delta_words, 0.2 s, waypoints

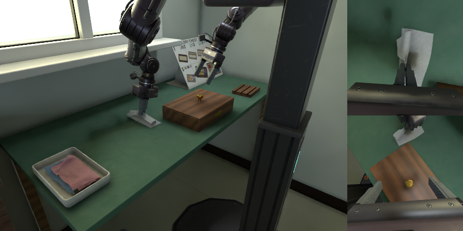R 124 299 964, -44 88 -15, -32 0 95, 110. L -141 437 900, -19 96 -19, 68 27 69, 2. Base. Camera 482, 0 45 89, 100 0 0

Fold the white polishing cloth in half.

R near 1 L right 3 down 8 away 4 tipnear 1 tipleft 1 close 2 B500500500
